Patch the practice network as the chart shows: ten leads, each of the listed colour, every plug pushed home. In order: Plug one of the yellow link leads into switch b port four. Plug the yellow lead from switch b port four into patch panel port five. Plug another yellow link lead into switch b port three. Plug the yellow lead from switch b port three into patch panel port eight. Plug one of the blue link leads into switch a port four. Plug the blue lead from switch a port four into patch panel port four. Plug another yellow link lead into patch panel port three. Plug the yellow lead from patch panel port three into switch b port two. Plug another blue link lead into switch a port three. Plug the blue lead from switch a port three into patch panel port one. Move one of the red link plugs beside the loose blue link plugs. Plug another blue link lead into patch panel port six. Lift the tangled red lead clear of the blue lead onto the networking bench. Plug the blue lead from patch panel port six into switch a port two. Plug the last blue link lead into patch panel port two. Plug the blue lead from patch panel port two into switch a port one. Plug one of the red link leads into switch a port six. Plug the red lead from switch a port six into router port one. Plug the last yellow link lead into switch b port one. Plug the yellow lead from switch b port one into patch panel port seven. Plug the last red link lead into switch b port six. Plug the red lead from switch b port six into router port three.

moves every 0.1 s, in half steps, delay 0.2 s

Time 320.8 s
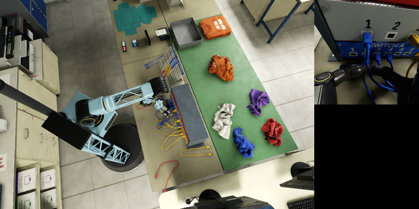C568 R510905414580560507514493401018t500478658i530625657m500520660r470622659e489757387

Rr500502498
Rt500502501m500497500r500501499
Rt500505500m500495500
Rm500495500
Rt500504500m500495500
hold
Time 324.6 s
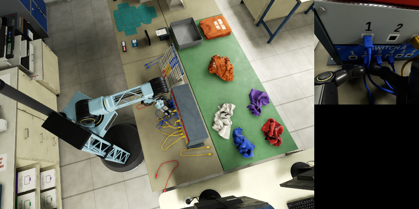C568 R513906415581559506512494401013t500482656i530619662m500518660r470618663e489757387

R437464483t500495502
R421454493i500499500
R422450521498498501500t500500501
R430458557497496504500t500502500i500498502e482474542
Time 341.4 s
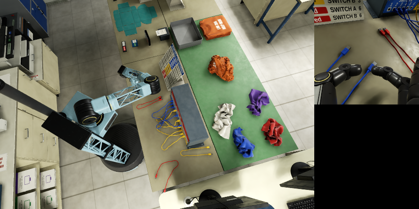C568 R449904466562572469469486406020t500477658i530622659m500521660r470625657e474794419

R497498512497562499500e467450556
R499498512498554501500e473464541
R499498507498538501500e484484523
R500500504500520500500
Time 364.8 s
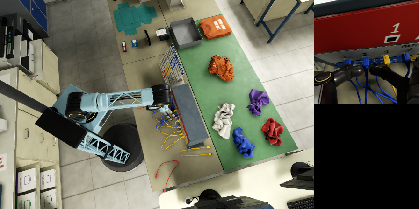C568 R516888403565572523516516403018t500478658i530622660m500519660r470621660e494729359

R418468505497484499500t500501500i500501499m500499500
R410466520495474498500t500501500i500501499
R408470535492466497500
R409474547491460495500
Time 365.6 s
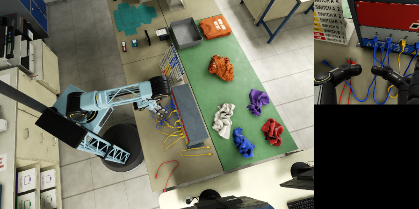C568 R486878412558573538547508412020t500477658i530623659m500521660r470625656e492723370

R453526588492442488500
R458528589492440488500
R471536589495442489500
R489546589498446490500
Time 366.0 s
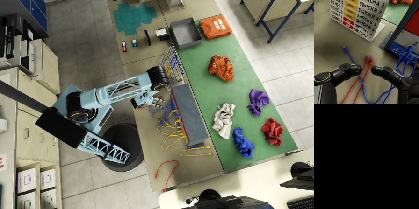C568 R474881430544572554579498438020t500477658i530623659m500521660r470625656e489726387

R505556586498450490500e482534555
R520564579498456492500e485540547
R523564567499464494500e489546534
R519562549500474496500e494550520
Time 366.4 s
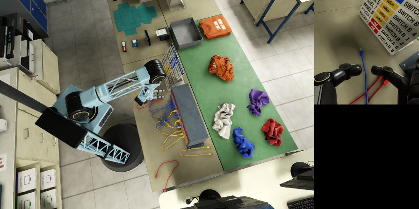C568 R470890448526571566596489473020t500477658i530623659m500521660r470625656e485731401

R513546527500484496500e499540507
Re498520505
hold
hold
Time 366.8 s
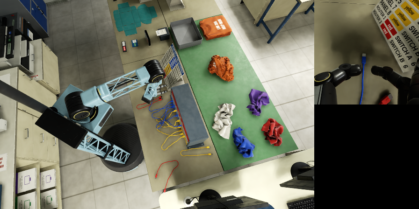C568 R474903460515570570599485494020t500477658i530623659m500521660r470625656e483741406

R500500500
R499510507
R499524521
R498536529500498500500
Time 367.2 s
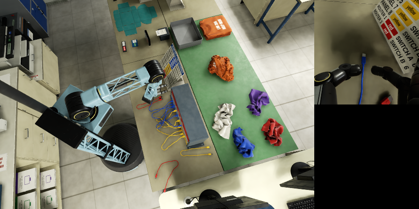C568 R473903460515570570599485494020t500477658i530623659m500521660r470625656e483741406

R502542528
R501538517
R500530509
R498520505
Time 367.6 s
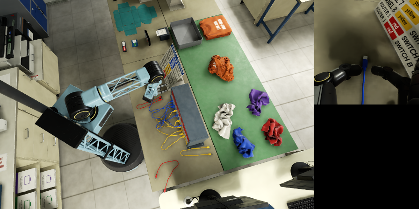C568 R473911465514570570599485495020t500477658i530623659m500521660r470625656e482750409

hold
hold
Rt500500501m500498500
R500502500t500504501m500495500
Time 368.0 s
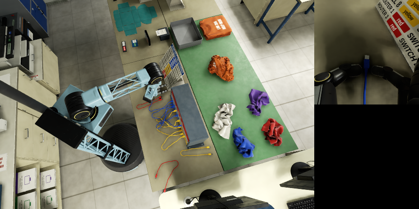C568 R473914466514570570599485495019t500478657i530623659m500521660r470625656e481752409

Rm500495500
Rm500495500
Rt500504500m500495500
Rm500495500
Rt500504500m500495500
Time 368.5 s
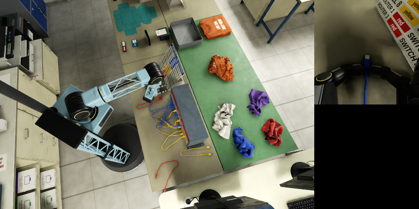C568 R473914466514570570599485495010t500481658i530623659m500515660r470625656e481752409

R502498499t500502499i500501499m500495497r500499501
R502484495t500508495i500498502m500485490r500493506
R499464489t500513491i500494505m500478484
R499446478t500510493i500490508m500483489r500493506
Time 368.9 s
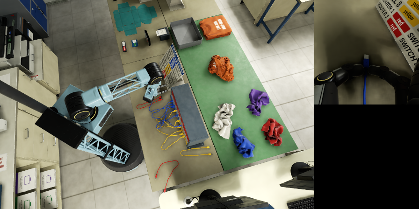C568 R473913465514570570599485494006t500483658i530623659m500512661r470625657e481751409

R498442472t500507495i500490508m500489493r500492506
R501460479t500508494i500493505m500486492r500492506
R500484491t500510493m500484490r500492506
Rt500512492i500498501m500482488r500492505
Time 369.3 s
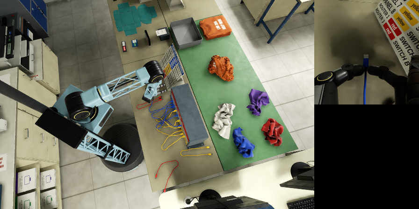C568 R473904462515570570599485494006t500482658i530612667m500512660r470617664e483743407

Rt500509494i500496502m500486492r500492505
Rt500507495i500507495m500489494r500509493
Ri500513491r500515489
Ri500513490r500515489
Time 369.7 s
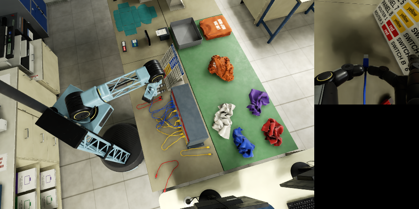C568 R473902461515570570599485494006t500482658i530607670m500512660r470606671e483741406

Ri500508493r500512490
Ri500506495
Ri500506495
hold
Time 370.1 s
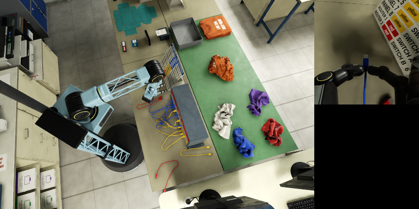C568 R473902461515570570599485494006t500482658i530617663m500512660r470624658e483741406

hold
hold
hold
R502492490499510503500
R505482482499520503500
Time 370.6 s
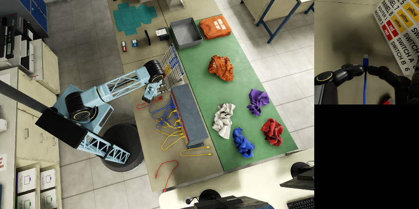C568 R473903461515570570599485494006t500482658i530623659m500512660r470626655e483741406

R505472473501530502500
R506466471501536502500
R509464467501538502500
R510466464501538502500
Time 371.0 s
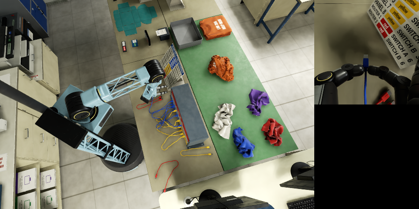C568 R474899457522570568598486483006t500482658i530623659m500512660r470626655e483738405

R508466465502538504500
R507466468502538504500
R507466468501538502500
R508466465501538502500
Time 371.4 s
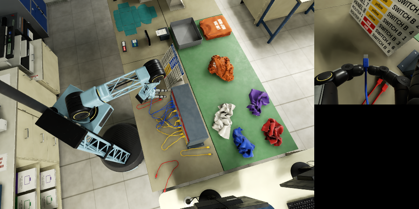C568 R476891449539571559588490454006t500482658i530623659m500512660r470626655e484732401

R512468464501540502500e503478492
R515470462503540501500e504484489
R519476460503538501500e505488487
R526484457503538501500
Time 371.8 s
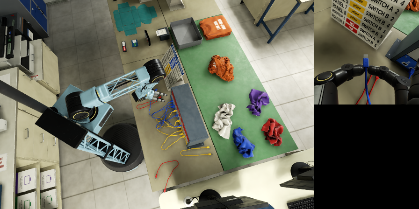C568 R478884442552571547572492432006t500482658i530623659m500512660r470626655e485728399

R537492452501538502500
R545502446501538502500
R549510444503538501500
R549520444503538501500
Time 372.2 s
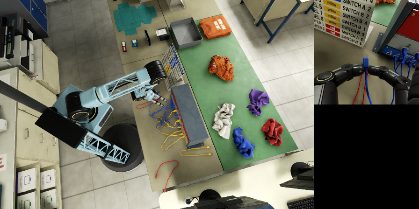C568 R484882433561571535555494416006t500482658i530623659m500512660r470626655e486727395

R552538451501536502500
R552560460500530500500
R543580480500518500500
R534588497
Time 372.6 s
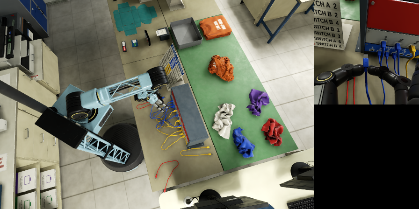C568 R496887421568572517528496404006t500482658i530623659m500512660r470626655e490734387

R532570507
R531546510500500500500
R520520506
R508508503
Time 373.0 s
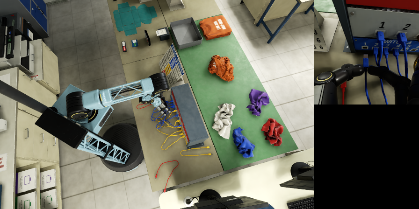C568 R503903420569571513523496403006t500482658i530624658m500512660r470626655e490747387

R501502502
hold
R503500501
R512500506501500502500
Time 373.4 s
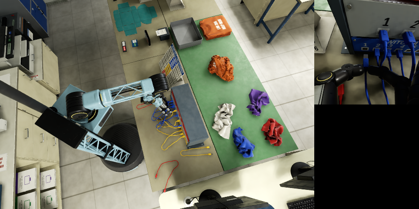C568 R505905421569571513522496403006t500482658i530625657m500512660r470626655e490748387

R520500510501502502500
R518500509
hold
R505500502
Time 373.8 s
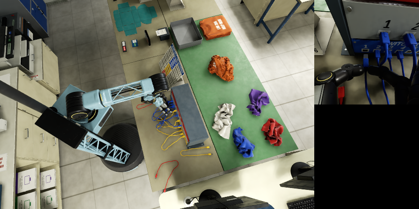C568 R507905422569572511520496402006t500482658i530626656m500512660r470626655e490747388

hold
hold
R507502501
R510502502
R512502503
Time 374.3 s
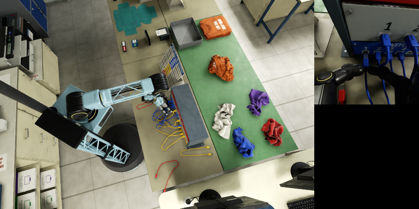C568 R507905422569571511520496402006t500482658i530626655m500512660r470626655e490747388

R512500503
R514500502502496499500
R515500504
R512502503
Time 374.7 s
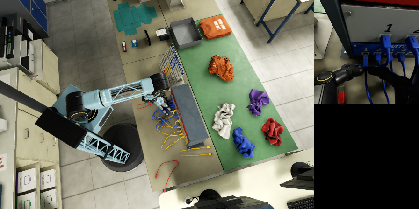C568 R509905422570571511519496402006t500482658i530627655m500512660r470626655e490747388

hold
hold
hold
R510502502501492497500
R512502503503492492500
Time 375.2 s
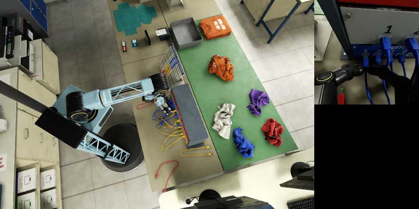C568 R509905422570570510518496402006t500482658i530628654m500512660r470626655e490748388

R515504504504492489500
R518504505503494488500
R518504505503494488500
R518504505504494489500
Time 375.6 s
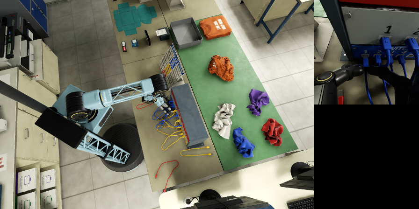C568 R510905422575566512519496402006t500482658i530628654m500512660r470626655e489752389

R515502504504492494500
hold
R513502505500494500500
hold
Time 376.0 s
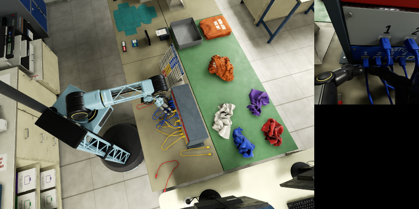C568 R511905423579560513519496402006t500482657i530628654m500512660r470626655e489756389

hold
R505500502500496500500t500500501i500497503m500503500r500498502
R498500501500500500500t500496501i500496503m500508500
R497500499t500493501i500496504m500511500
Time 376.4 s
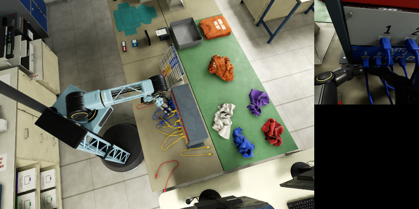C568 R511905423579560513519496402006t500483657i530628654m500513660r470626655e489756390

R497500499499496503500t500494500i500495504m500510500r500498502
R498500501494498501500t500497500m500507500
R495502503488500499500
R491504504487502500500
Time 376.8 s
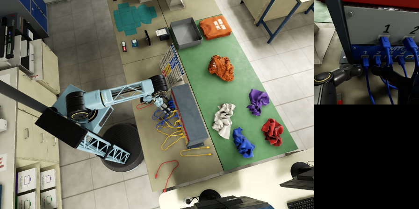C568 R510905422579560511517495402022t500477658i530625656m500523660r470624657e488756391

R490502502487504500500i500498502m500500501
Rm500498500
Rm500497500r500500499
Ri500501499m500497500
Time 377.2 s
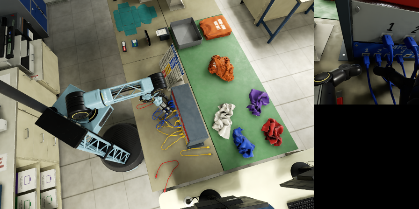C568 R509906423580560505515488402025t500477658i530622658m500525660r470624658e487757395

Rm500497500r500501499
Ri500502498m500497500
Ri500502498r500501499
Ri500503498
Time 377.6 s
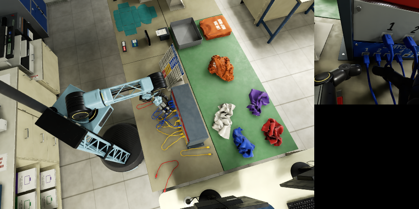C568 R509906423580560504514487402022t500477658i530622659m500522660r470624657e487757395

Rt500501500m500498500
Rt500504500i500501499m500495500
Rt500505500m500495500
Rm500495500r500500501
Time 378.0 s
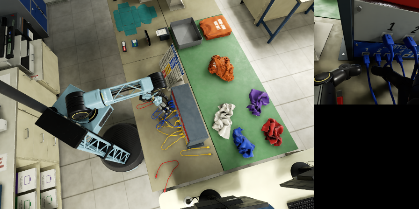C568 R509906423580560504514487402019t500477658i530625657m500520660r470625656e487757395

Rt500504500m500496500
Rt500504500
Rt500501499m500497498
Rt500505496i500499500m500489494r500496503
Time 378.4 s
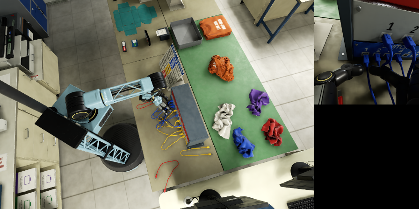C568 R508905422580560503514487402010t500482658i530622660m500515660r470626656e487757396

Rt500499500i500503497m500499500r500499500
R508500503t500503498i500502499m500495498r500499501
R514502507t500500502i500505495m500505503r500505496
R519502507i500505495m500505502
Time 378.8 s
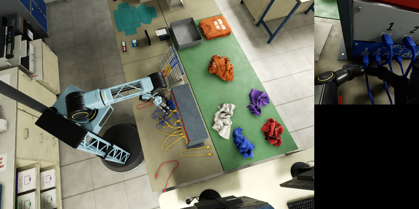C568 R508905422580560503514486402001t500485657i530621661m500509658r470619662e487757396

R520502506m500506503r500504496
R524502504r500503497
R527502505t500498502m500502502r500504496
R526502503t500497503i500499501r500505495
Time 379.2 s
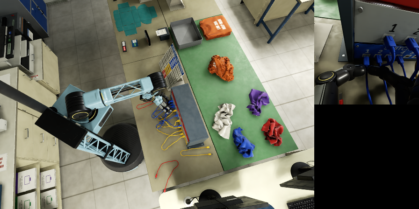C568 R510906424580560503514487402004t500486656i530626655m500514660r470623659e487757396

Rt500499502i500497503m500498500r500502498
Rt500501500i500494505m500494497r500498502
Rt500503499i500493506m500491495r500493506
R517502503498496501500i500493506r500491507
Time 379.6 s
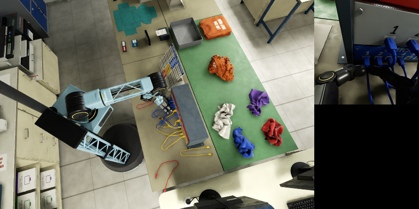C568 R511906424580560503513487402004t500487655i530628654m500514660r470623659e487757396

Rt500502500i500492507m500492496r500490507
Rr500492506
Rr500492505
Rr500492505
